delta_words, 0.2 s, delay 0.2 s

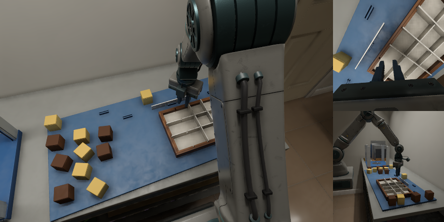R 73 593 457, 0 100 0, 88 -1 -47, 20. Base. Camera 696, 1 82 57, 100 -1 0

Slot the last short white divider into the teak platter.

R left 24 down 2 away 26 cw 17 B500500500
